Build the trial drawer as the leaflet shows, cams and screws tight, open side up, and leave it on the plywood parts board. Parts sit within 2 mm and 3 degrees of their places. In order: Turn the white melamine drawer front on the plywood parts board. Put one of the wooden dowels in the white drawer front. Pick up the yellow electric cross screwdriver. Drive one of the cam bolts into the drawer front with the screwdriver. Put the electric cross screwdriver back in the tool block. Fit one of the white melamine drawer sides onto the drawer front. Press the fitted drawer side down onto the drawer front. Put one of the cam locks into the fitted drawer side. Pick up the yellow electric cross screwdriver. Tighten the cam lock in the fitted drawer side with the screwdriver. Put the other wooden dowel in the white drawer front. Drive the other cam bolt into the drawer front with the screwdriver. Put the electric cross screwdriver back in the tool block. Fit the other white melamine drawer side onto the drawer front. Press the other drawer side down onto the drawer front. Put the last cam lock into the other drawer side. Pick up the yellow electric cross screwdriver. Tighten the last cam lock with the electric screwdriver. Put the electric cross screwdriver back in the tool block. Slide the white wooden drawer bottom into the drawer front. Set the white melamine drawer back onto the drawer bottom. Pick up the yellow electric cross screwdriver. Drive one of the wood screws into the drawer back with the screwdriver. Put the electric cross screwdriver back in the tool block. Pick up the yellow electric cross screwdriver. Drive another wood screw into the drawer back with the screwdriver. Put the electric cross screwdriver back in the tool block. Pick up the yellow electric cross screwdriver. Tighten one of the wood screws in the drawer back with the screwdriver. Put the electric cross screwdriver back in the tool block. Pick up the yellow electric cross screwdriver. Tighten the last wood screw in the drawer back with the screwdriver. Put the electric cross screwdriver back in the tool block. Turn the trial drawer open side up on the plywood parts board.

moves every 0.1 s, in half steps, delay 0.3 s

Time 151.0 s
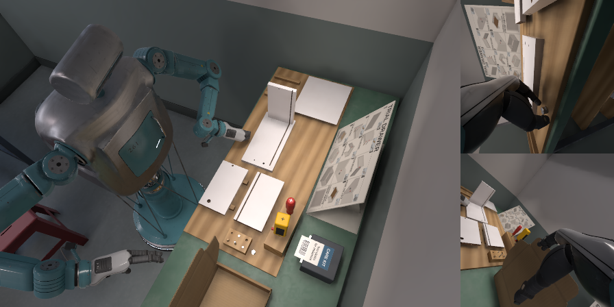C558 R423717297541591510588458522096t515488623i521606624m504606625e314680302 L491787450532570563411500545015t515475625i516432626m506456575e456746503

Lt500494500i500506500
Lt500495500i500506500
Lt500495500i501506500
Lt500495500i501506500
Lt500499499i500503499
Lt500495498i500506498m500500498
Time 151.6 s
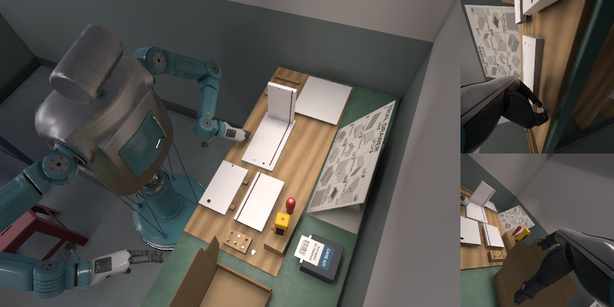C558 R423717297541591510588458522096t515488623i521606624m504606625e314680302 L491787450532571563411500545006t515468625i516439626m506456575e456746503

Lt501493497i501508497m500500497
Lt501491498
Lt501492498m500500497
Lm500500497
Lm500500497
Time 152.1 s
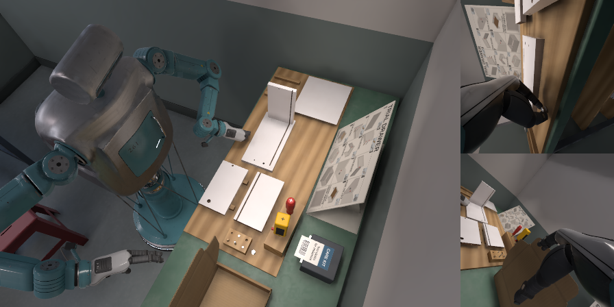C558 R423717297541591510588458522096t515488623i521606624m504606625e314680302 L491787450532571563411500545003t515467624i516442626m506456573e456745503

hold
Lm500500497
hold
hold
Lm500500497
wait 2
Le489508502
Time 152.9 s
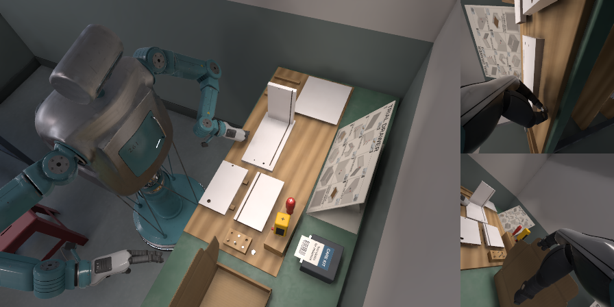C558 R423717297541591510588458522096t515488623i521606624m504606625e314680302 L491787450532571563411500545003t515467624i516442626m506456567e456746503

Le469522502
Le453534501
Le448536497
Le445536495
Le443536491
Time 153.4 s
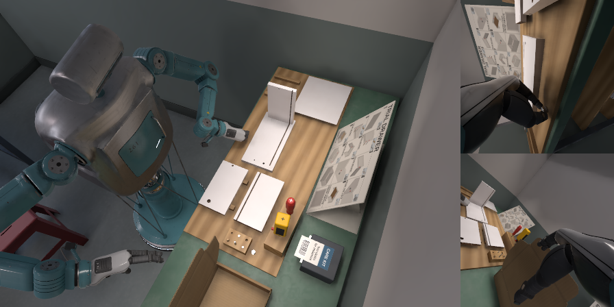C558 R423717297541591510588458522096t515488623i521606624m504606625e314680302 L491787450532571563411500545003t515467624i516442626m506456565e453748503

Le442532488
L500494500
L500486500e488506496
L502482501
L502480501
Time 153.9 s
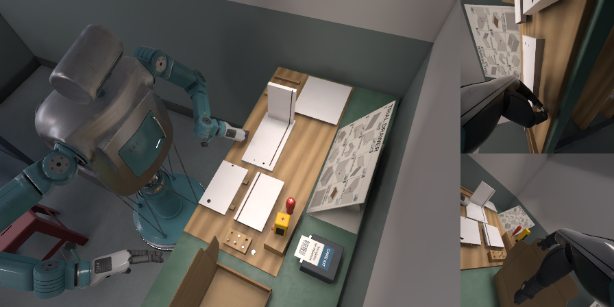C558 R423717297541591510588458522096t515488623i521606624m504606625e314680302 L491787450532571563411499545003t515467624i516442626m506456565e439757501

L516460499490500503500
L533440499479500509500
L552444500470500515500
L562460503464500519500
L557470509462500519500
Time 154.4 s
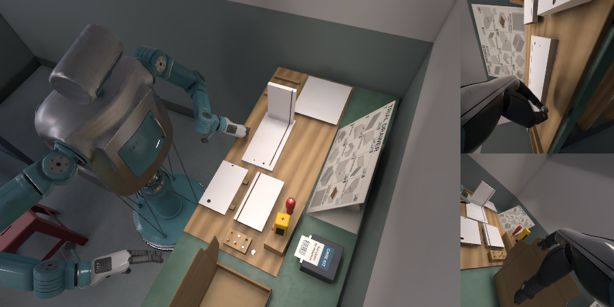C558 R423717297541591510588458522096t515488623i521606624m504606625e314680302 L493779450531574560411500545003t515467624i516442626m506456565e438757501

L545472520460498518500
L521476540459498520500
L500478559459500520500
L488476568460500518500
L484478570462500519500
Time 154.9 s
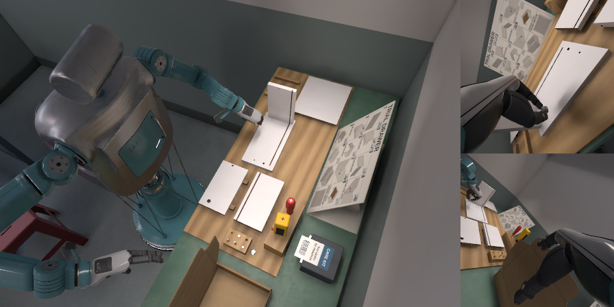C558 R423717297541591510588458522096t515488623i521606624m504606625e314680302 L506770452516594531410500544003t515467624i516442626m506456565e444752505

L493488571460500521500
L504500574460500521500
L517518576462498519500e467506506
L531534574462498519500e489508495
L553536553460500521500
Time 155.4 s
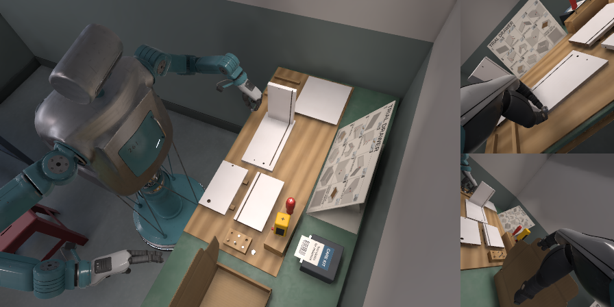C558 R423717297541590510588457522096t515488623i521606624m504606625e314680302 L503766469498600494410500545003t515467624i516442626m506456565e430747520

L572530527460500521500
L584524506462500519500
L591522496463498518500
L584522489466498517500
L568524480470498515500
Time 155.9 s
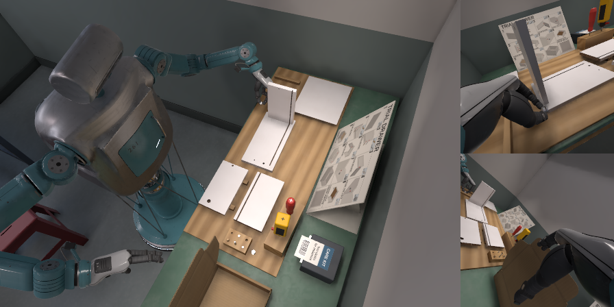C558 R423717297541591510588458522096t515488623i521606624m504606625e314680302 L516773481480589459410500544003t515467624i516442626m506456565e433747519

L539524473480500510500
L509522470492500504500
L497514480
L497506493500498500500
hold
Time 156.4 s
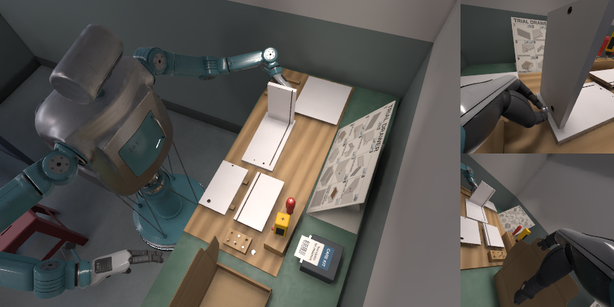C558 R423717297541591510588458522096t515488623i521606624m504606625e314680302 L532778475469571437410500544003t515467624i516442626m506456565e456743507

hold
L498502499492500504500
L498506499481502509500
L501508498476502513500
L501508498477500511500
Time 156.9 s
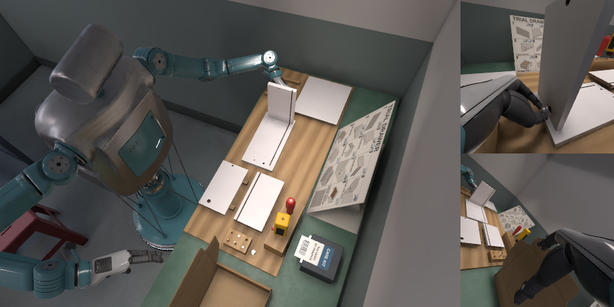C558 R423717297541591510588458522096t515488623i521606624m504606625e314680302 L532779474469571436410500544003t515467624i516442626m506456565e455744506

L498504496485500507500
L496500495
L498500496
L500500497
L500502497
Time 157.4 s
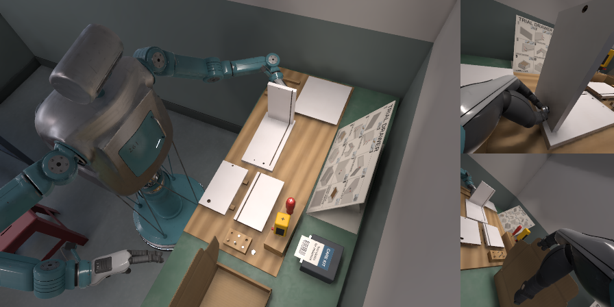C558 R423717297541591510588458522096t515488623i521606624m504606625e314680302 L531780472464556426410501544003t515467624i516442626m506456565e461742503

L500504497
L500504497503500500500
L498504499507500497500
L498502499512500494500
L498498496516500492500t502492498
